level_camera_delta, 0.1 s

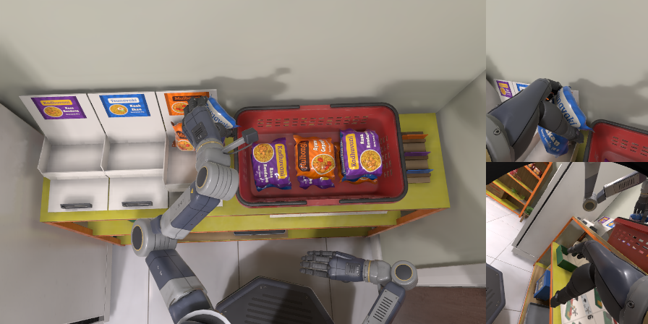R 224 1334 35, -49 87 8, -86 -50 12, 96, tips 15 -12 123, 21 106 124, 4 106 125, -13 107 122, -28 104 102. L -64 995 384, 23 84 49, 63 25 -73, 83, tips 16 9 124, 21 -88 126, 4 -89 126, -13 -85 122, -27 -86 109. Base. Camera 2061, 0 96 26, 100 0 0

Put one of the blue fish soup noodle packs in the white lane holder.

R500500500t500500500i500500500r500500500 L456500506510487490496t499496501i500500500m500501500r500501500l500501500 B500500500
